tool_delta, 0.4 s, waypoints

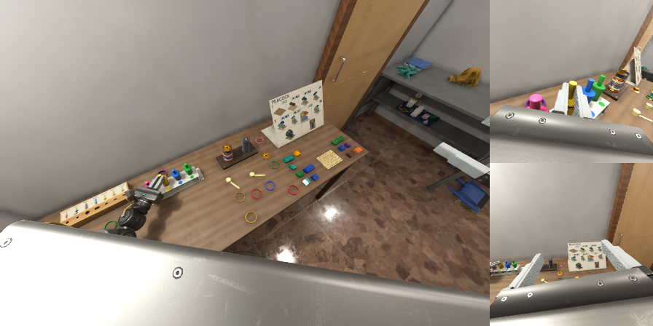R 441 232 227, -41 7 91, 88 -24 41, 110. L -409 688 393, 23 5 97, 97 0 -23, 12. Base. Head 8 55. Camera 816, 0 82 57, 100 0 0

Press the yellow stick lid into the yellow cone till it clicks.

L484500501501497500488 B500500500 E499500
